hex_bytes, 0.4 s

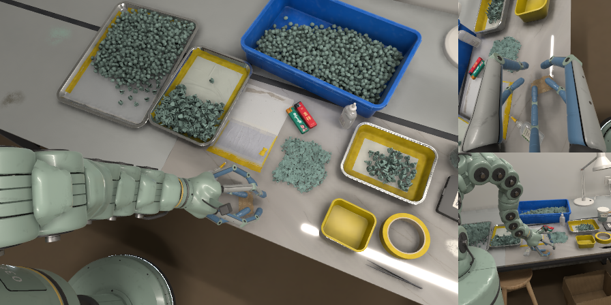R -8 779 195, 67 73 11, -72 68 -12, 50, tips 0 -31 191, 30 -10 191, 18 25 191, -18 25 192, -29 -10 192. Camera 808, -8 92 38, 100 8 0

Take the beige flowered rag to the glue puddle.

7C07EB814800800800B428008008008008008008008008007FA8117F5800800800
